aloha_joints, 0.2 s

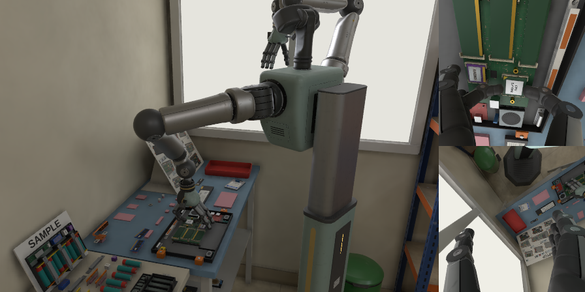R joints 0 147 60 121 -84 73 69, 292 -179 604, 0 0 -100, 0 100 0, 126, tips 0 -75 145, 23 74 147, 0 74 147, -23 74 147. L joints 80 67 -124 121 -54 -22 -13, 312 327 14, -5 -2 -100, 87 50 -5, 29, tips 0 26 129, 23 -87 140, 0 -20 130, -23 -86 141. Torso joints 816. Base. Camera -660 1139 790, 66 -67 -34, -71 -71 0
[1.392, 1.170, -2.159, 2.117, -0.942, -0.378, -0.220, 0.23, 0.000, 0.026, 0.129, 0.023, -0.087, 0.140, 0.000, -0.020, 0.130, -0.023, -0.086, 0.141, -0.007, 2.562, 1.039, 2.107, -1.473, 1.281, 1.211, 1.00, 0.000, -0.075, 0.145, 0.023, 0.074, 0.147, 0.000, 0.074, 0.147, -0.023, 0.074, 0.147, 0.816, 0.000, 0.000, 0.000]

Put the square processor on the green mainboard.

[1.392, 1.170, -2.159, 2.117, -0.942, -0.377, -0.219, 0.26, 0.000, 0.029, 0.129, 0.023, -0.087, 0.141, 0.000, -0.023, 0.130, -0.023, -0.086, 0.141, -0.007, 2.562, 1.039, 2.107, -1.473, 1.281, 1.211, 1.00, 0.000, -0.075, 0.145, 0.023, 0.074, 0.147, 0.000, 0.074, 0.147, -0.023, 0.074, 0.147, 0.816, 0.000, 0.000, 0.000]
